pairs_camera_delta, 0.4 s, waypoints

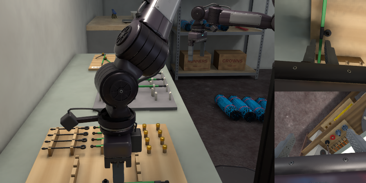R 296 -177 1431, 1 94 35, -63 27 -73, 110. L -37 182 574, 0 94 35, -7 -35 94, 18. Base. Camera 412, 0 -94 -35

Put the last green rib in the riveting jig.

R: position x=+0 y=+0 z=+0 rotation rx=+0.0 ry=+0.0 rz=+0.1 | L: position x=+0 y=+0 z=+0 rotation rx=+0.0 ry=+0.0 rz=+0.1 grip=-18 | base forward=+0 left=+0 turn_left=+0.0
